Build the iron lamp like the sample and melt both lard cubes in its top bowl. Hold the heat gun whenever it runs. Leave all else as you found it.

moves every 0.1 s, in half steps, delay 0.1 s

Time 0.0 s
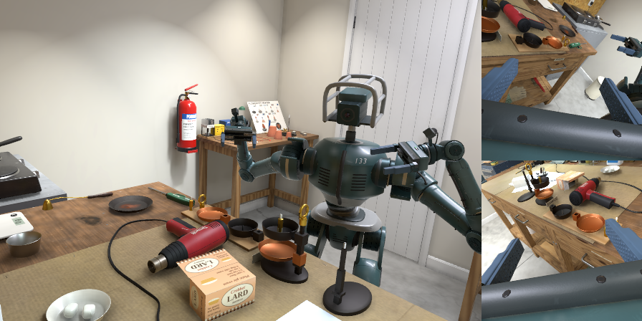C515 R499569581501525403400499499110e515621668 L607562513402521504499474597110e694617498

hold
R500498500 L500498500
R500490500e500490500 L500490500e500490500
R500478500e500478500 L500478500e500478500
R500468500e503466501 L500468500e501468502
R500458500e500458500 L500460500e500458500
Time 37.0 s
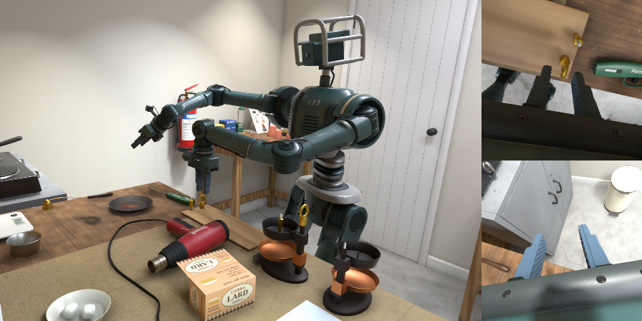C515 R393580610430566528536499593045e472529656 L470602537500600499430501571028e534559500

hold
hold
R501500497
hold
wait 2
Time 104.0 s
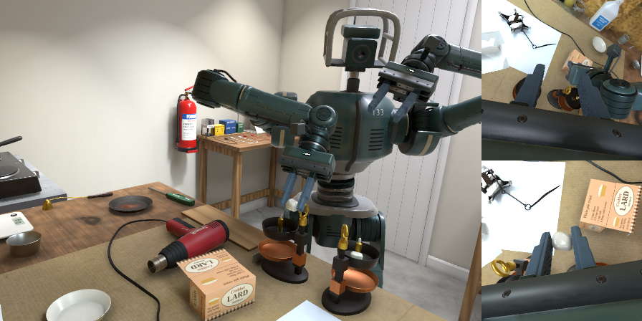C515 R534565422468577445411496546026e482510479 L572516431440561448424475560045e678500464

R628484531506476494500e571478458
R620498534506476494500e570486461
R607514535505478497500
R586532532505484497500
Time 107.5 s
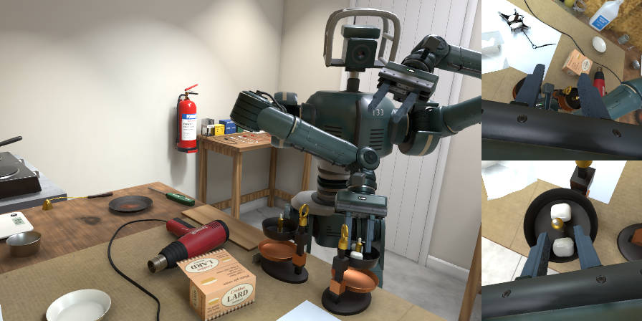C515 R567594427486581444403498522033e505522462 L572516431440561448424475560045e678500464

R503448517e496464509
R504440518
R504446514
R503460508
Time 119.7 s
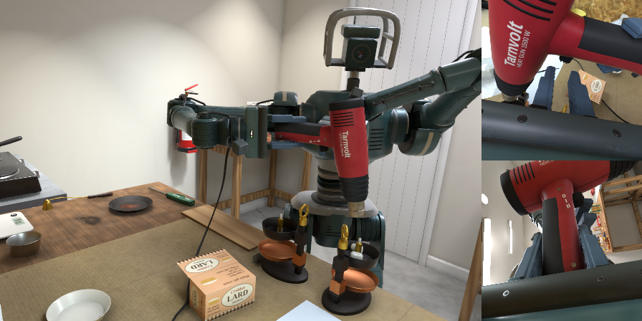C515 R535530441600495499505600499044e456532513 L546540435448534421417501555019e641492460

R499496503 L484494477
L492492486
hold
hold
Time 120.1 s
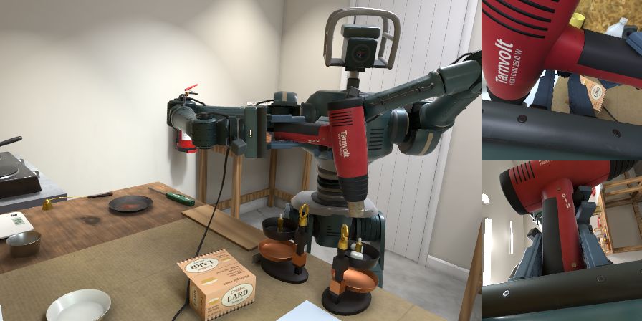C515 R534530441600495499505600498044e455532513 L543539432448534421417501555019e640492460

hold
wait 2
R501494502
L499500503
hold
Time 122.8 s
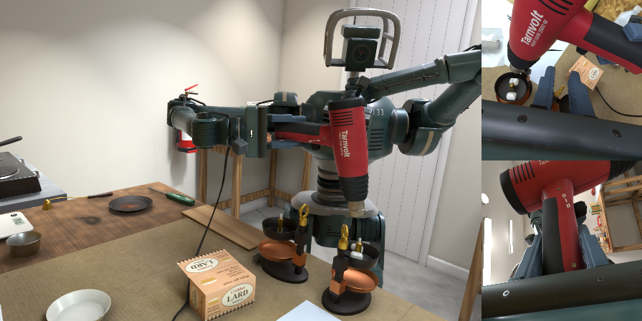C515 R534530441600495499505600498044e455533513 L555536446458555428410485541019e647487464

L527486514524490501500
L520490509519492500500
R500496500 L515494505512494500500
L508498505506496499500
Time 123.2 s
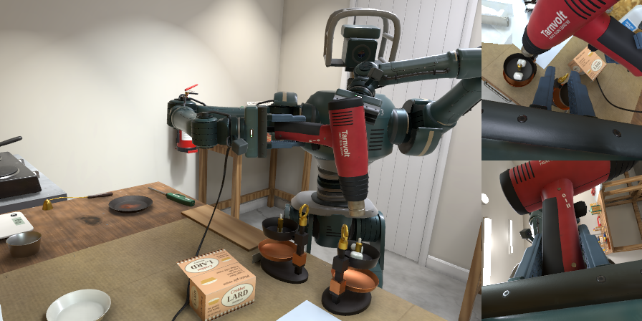C515 R534530441600495499505600498044e455533513 L559533448462565434408480534019e652487464

hold
L500498500500500500500
hold
hold
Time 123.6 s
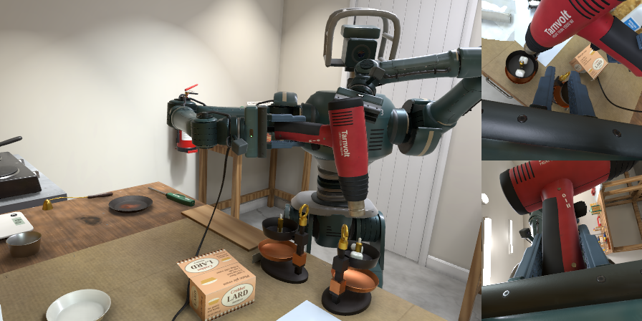C515 R534530441600495499505600498044e455533513 L560533448462566435408480533019e652487464

hold
hold
hold
hold
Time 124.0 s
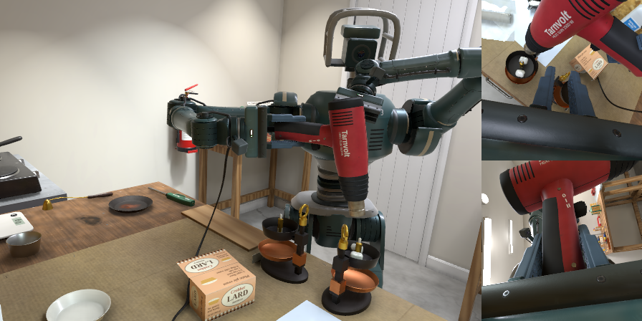C515 R534530441600495499505600498044e455533513 L560533448462566435408480533019e652487464

hold
hold
hold
hold
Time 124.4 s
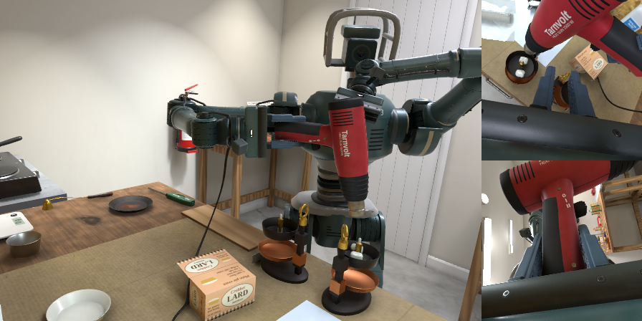C515 R534530441600495499505600498044e455533513 L560533448462566435408480533019e652487464

hold
hold
hold
hold
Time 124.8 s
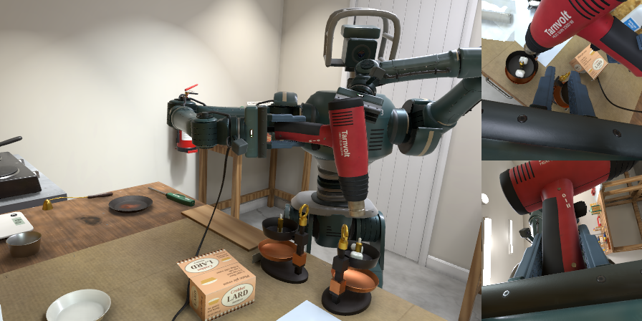C515 R534530441600495499505600498044e455533513 L560533448462566435408480533019e652487464

hold
hold
hold
hold
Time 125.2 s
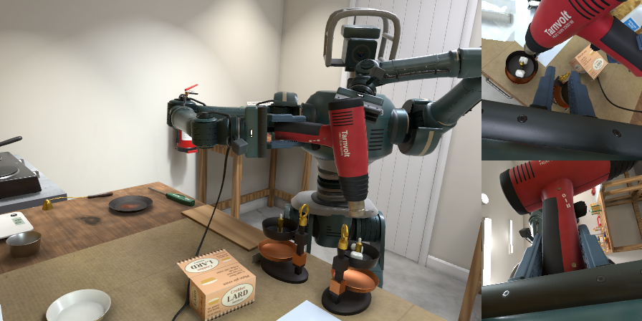C515 R534530441600495499505600498044e455533513 L560533448462566435408480533019e652487464

hold
hold
hold
hold
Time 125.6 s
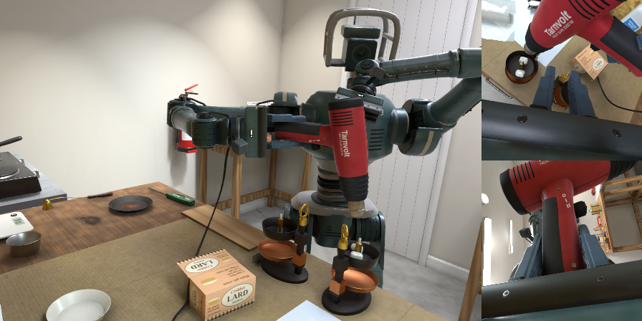C515 R534530441600495499505600498044e455533513 L560533448462566435408480533019e652487464

hold
hold
hold
hold
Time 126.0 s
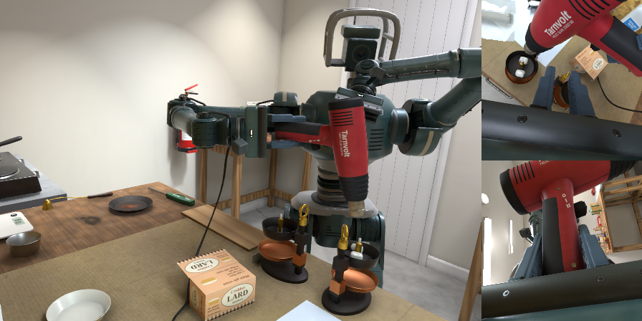C515 R534530441600495499505600498044e455533513 L560533448462566435408480533019e652487464

hold
hold
hold
hold
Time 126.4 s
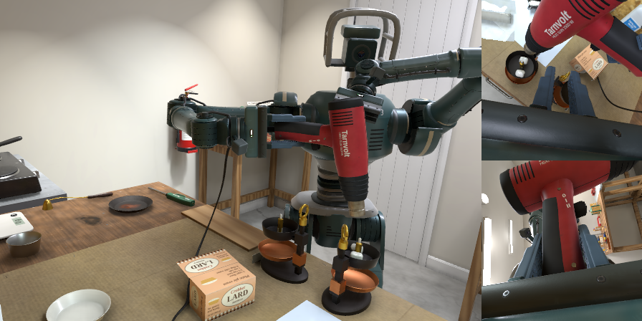C515 R534530441600495499505600498044e455533513 L560533448462566435408480533019e652487464

hold
hold
hold
hold
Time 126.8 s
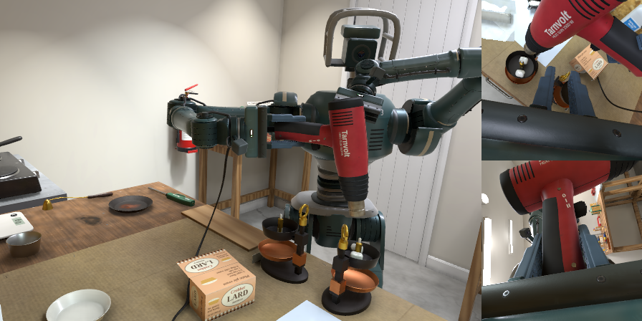C515 R534530441600495499505600498044e455533513 L560533448462566435408480533019e652487464

hold
hold
hold
hold
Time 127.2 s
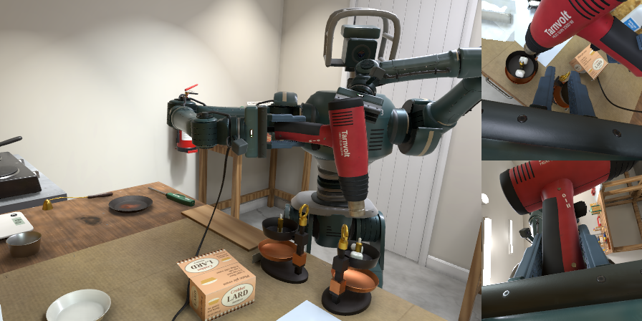C515 R534530441600495499505600498044e455533513 L560533448462566435408480533019e652487464

hold
hold
hold
hold
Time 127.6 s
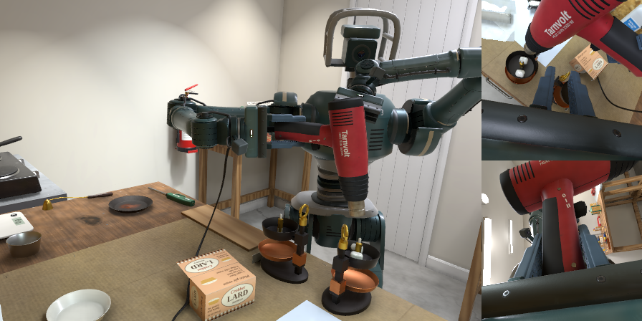C515 R534530441600495499505600498044e455533513 L560533448462566435408480533019e652487464

hold
hold
hold
hold
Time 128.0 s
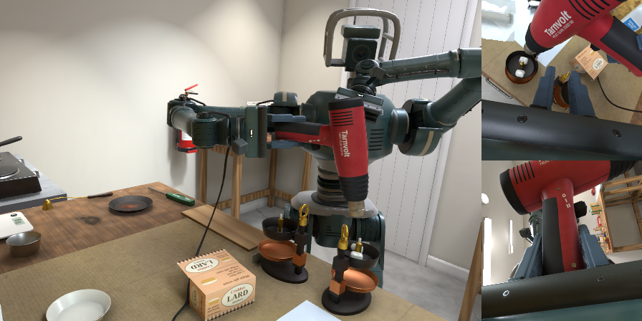C515 R534530441600495499505600498044e455533513 L560533448462566435408480533019e652487464

hold
hold
hold
hold
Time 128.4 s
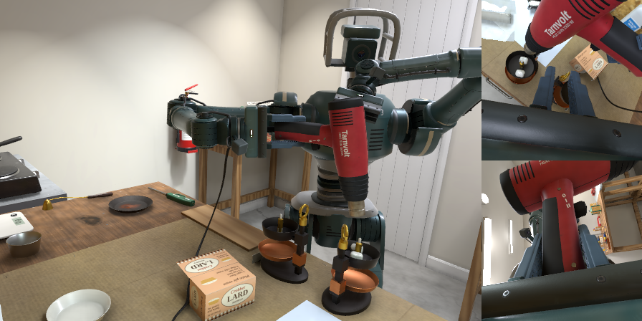C515 R534530441600495499505600498044e455533513 L560533448462566435408480533019e652487464

hold
hold
hold
hold
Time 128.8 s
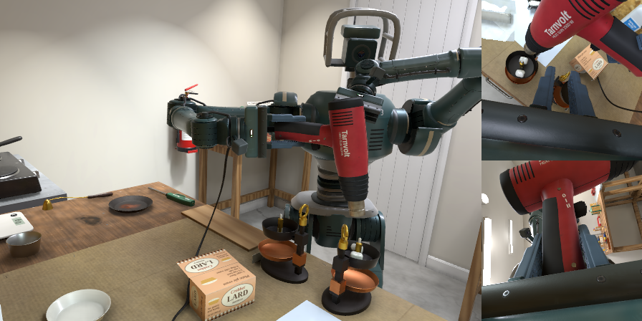C515 R534530441600495499505600498044e455533513 L560533448462566435408480533019e652487464

hold
hold
hold
hold
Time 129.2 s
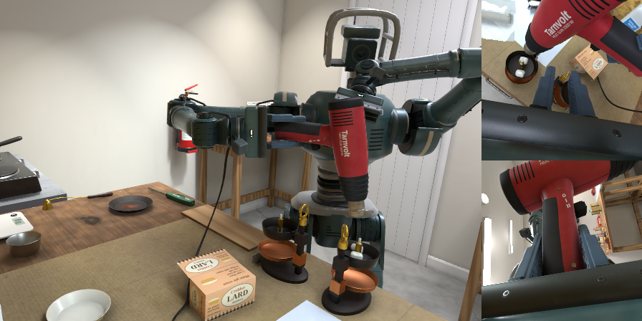C515 R534530441600495499505600498044e455533513 L560533448462566435408480533019e652487464

hold
hold
hold
hold
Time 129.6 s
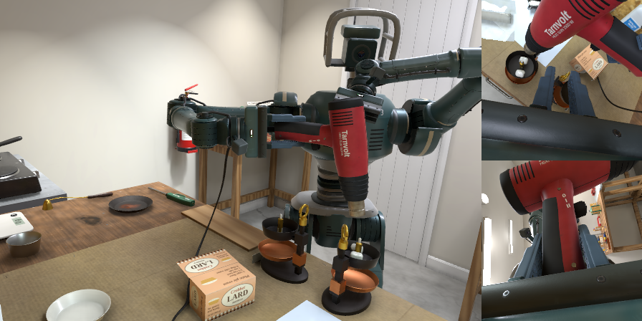C515 R534530441600495499505600498044e455533513 L560533448462566435408480533019e652487464

hold
hold
hold
hold
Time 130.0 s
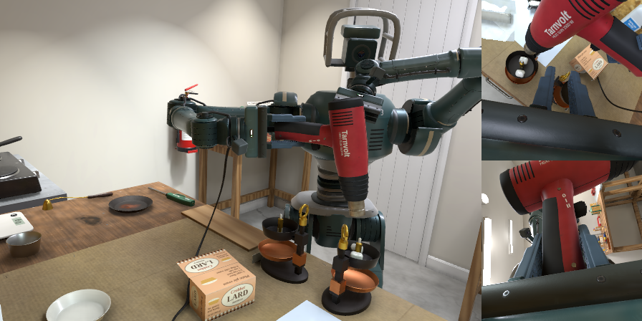C515 R534530441600495499505600498044e455533513 L560533448462566435408480533019e652487464

hold
hold
hold
hold
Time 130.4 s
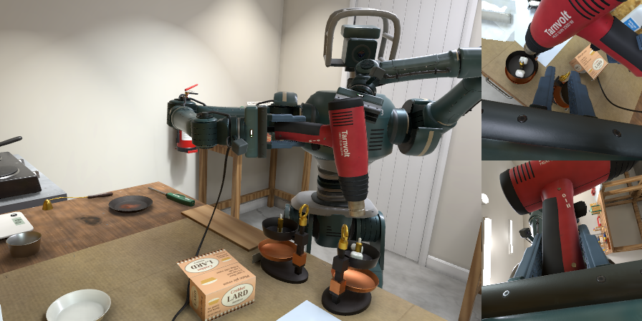C515 R534530441600495499505600498044e455533513 L560533448462566435408480533019e652487464

hold
hold
hold
hold
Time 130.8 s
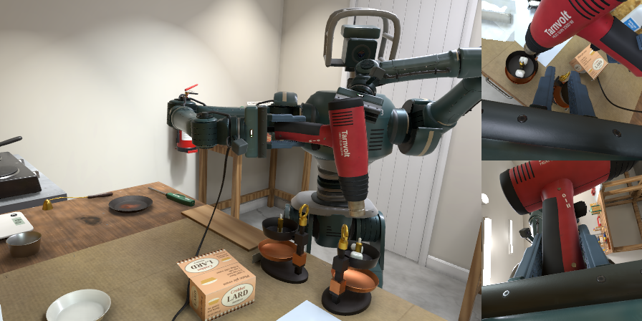C515 R534530441600495499505600498044e455533513 L560533448462566435408480533019e652487464

hold
hold
hold
hold
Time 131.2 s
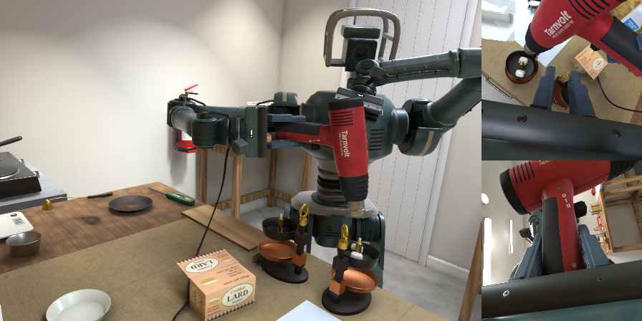C515 R534530441600495499505600498044e455533513 L560533448462566435408480533019e652487464

hold
hold
hold
hold
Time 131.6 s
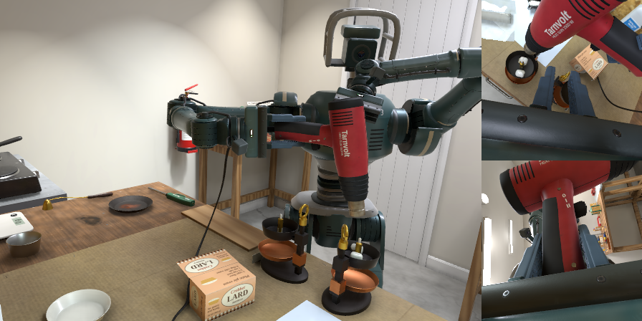C515 R534530441600495499505600498044e455533513 L560533448462566435408480533019e652487464

hold
hold
hold
hold
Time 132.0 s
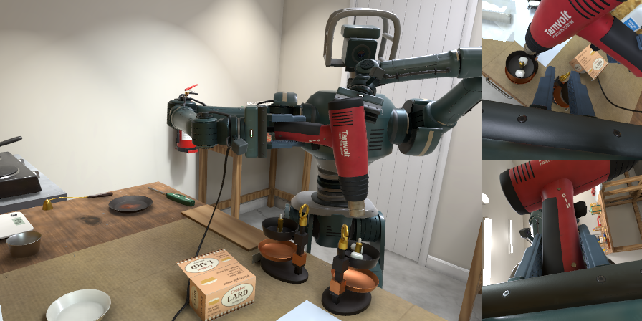C515 R534530441600495499505600498044e455533513 L560533448462566435408480533019e652487464

hold
hold
hold
hold
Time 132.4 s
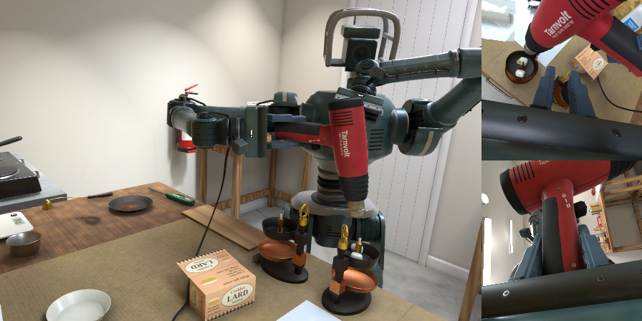C515 R534530441600495499505600498044e455533513 L560533448462566435408480533019e652487464

hold
hold
hold
hold
